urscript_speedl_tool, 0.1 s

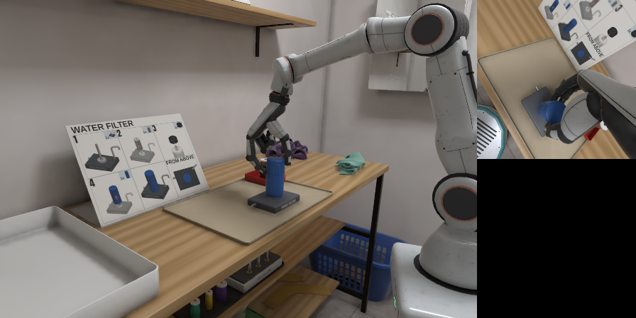R 120 284 1046, 37 92 -11, -90 39 21, 56, tips 21 27 176, 35 104 178, 9 105 177, -14 60 80, -31 59 73. Base. Camera 1240, 0 25 97, 100 -2 0

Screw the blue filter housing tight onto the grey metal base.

speedl(in_tool([0.000, 0.000, 0.000, -0.01, 0.62, 1.47]), a=5)
rq_move(178)
set_thumb([0.000, 0.000, 0.000])
set_index([0.000, 0.000, 0.000])
set_middle([0.000, 0.000, 0.000])
set_ring([0.000, 0.000, 0.000])
set_little([0.000, 0.000, 0.000])
set_base([0.000, 0.000, 0.00])
